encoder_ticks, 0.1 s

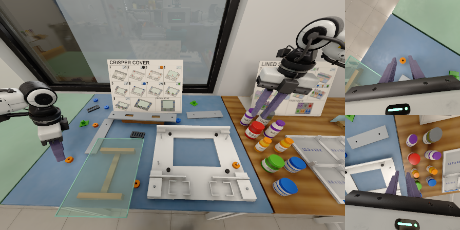R joints 101 57 -88 93 -84 101 -124, 479 -331 182, 0 0 -100, -33 -94 0, 24. L joints 107 72 -119 107 86 -96 -16, 358 455 64, -22 26 -94, 76 65 0, 41. Torso joints 375. Base. Camera 151 2 497, 71 2 -71, 2 -100 0
3194,2697,1044,3107,1098,3193,639,24,3270,2867,698,3261,3029,951,1868,41,375,0,0,2048

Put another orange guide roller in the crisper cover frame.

3194,2697,1044,3107,1098,3193,639,24,3267,2866,698,3263,3026,955,1870,41,375,0,0,2048
